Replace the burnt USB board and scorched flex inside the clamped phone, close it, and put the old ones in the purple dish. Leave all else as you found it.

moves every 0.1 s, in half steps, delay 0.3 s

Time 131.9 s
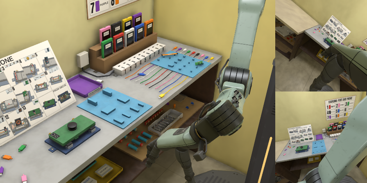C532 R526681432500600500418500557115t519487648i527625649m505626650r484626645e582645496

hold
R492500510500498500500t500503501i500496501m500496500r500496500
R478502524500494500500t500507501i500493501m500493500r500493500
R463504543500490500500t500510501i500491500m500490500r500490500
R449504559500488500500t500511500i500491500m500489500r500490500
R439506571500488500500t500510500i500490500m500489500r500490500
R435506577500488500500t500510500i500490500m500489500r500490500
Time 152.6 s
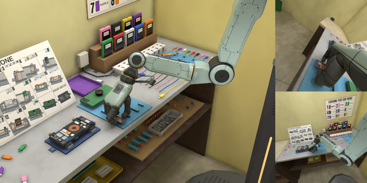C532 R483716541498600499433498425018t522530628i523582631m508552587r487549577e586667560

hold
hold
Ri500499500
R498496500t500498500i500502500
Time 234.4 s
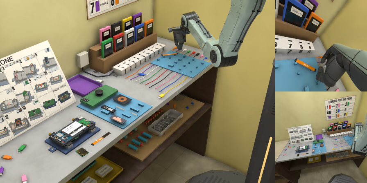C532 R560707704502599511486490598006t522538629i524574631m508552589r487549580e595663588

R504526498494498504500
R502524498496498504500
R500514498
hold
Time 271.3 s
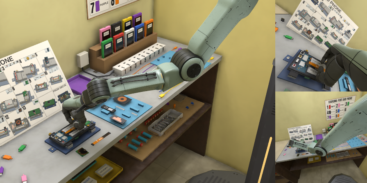C532 R440710523493600507430490571003t522540629i524572630m508552589r487549580e547647533

R510500506t500502500i500499500
R522498510498500502500t500502499i500498499
R532498516496500504500t501507497i501494497m500500497r500500497
R536498520494500502500t500501500i500499500m500501500r500499500
R532500516t501504499i501496499m500500499r500500499
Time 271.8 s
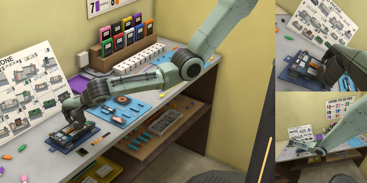C532 R441710523493600507430490571001t522541629i524572630m508552589r487549580e550650535

R522500512498500500500t499497502i499502502m500500502r500500502
R512500506
R504500502500500500500
Rt500499500
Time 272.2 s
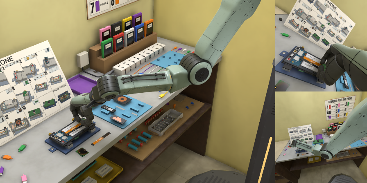C532 R448709527491600503430491571000t523545627i525568629m508552588r487548578e558655539

hold
R500502500
R500506500502502498500
R500510500504502498500
R498512500504500498500
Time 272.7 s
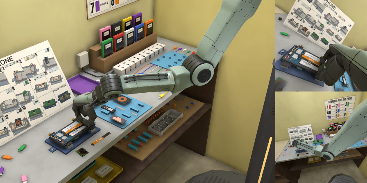C532 R449710527491600503430491571000t522543629i524570631m508552589r487548580e558656539

R500512500
R500508500
R502508500
hold
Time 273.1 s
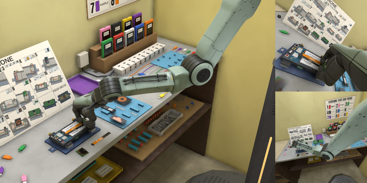C532 R449712527492600506430491571000t522543628i524570631m508552589r487548580e557655538

R500504500
Rt500501500i500498500
Rt500504500i500495500
hold
